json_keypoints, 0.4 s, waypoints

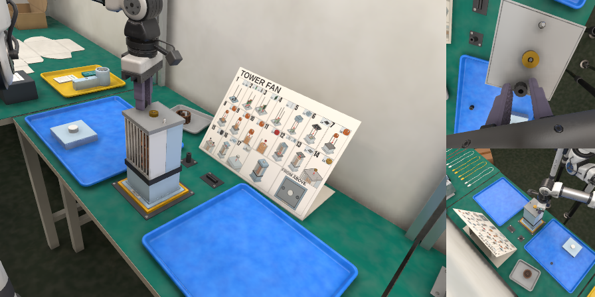R 546 -59 252, 1 0 -100, -96 -29 -1, 25. Base. Camera 36 -550 607, 74 38 -56, 52 -84 13
{"arm": {"points": [544.8, -59.3, 371.6, 567.7, -52.5, 251.9, 524.3, -65.7, 251.4]}, "base": [0.0, 0.0, 0.000]}

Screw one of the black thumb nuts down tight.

{"arm": {"points": [544.6, -59.5, 371.8, 554.8, -38.4, 251.9, 536.6, -80.0, 251.7]}, "base": [-0.1, 0.1, 0.000]}
